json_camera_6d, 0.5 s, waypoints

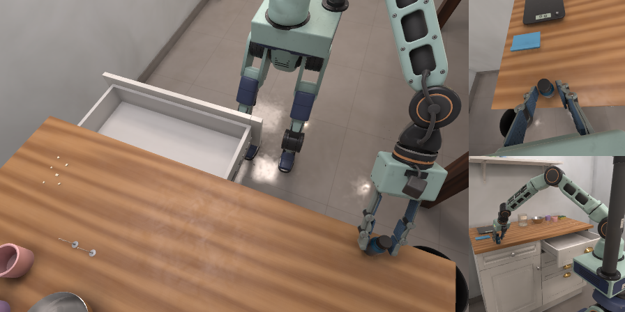R 296 174 540, -10 91 40, -98 -16 13, 46. Camera 1514, -4 -50 -87
{"arm": {"position": [0.296, 0.174, 0.540], "rotation": [-0.184, 0.375, -0.909, -0.978, -0.160, 0.132], "gripper": 0.046}}

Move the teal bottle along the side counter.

{"arm": {"position": [0.296, 0.173, 0.540], "rotation": [-0.183, 0.375, -0.909, -0.978, -0.160, 0.131], "gripper": 0.006}}
